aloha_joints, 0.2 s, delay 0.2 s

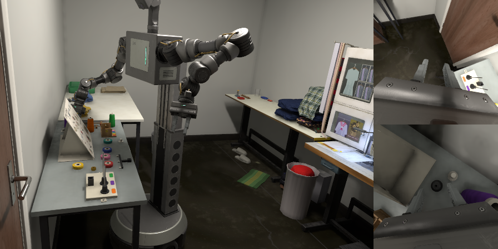R joints -14 48 -2 95 -49 -24 -137, 383 -454 71, 40 22 -89, 47 -88 0, 56. L joints 49 115 -84 135 -28 -41 -45, 289 630 355, 49 41 -77, 64 -77 0, 38. Torso joints 925. Base. Camera 976 1501 750, -61 -73 -31, -78 62 9
[0.853, 2.008, -1.469, 2.353, -0.490, -0.723, -0.782, 0.35, -0.243, 0.843, -0.038, 1.666, -0.863, -0.420, -2.392, 0.51, 0.925, 0.000, 0.000, 0.000]

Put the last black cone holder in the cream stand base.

[0.853, 2.009, -1.470, 2.354, -0.489, -0.723, -0.783, 0.35, -0.184, 0.782, -0.105, 1.544, -0.794, -0.414, -2.492, 0.42, 0.925, 0.000, 0.000, 0.000]
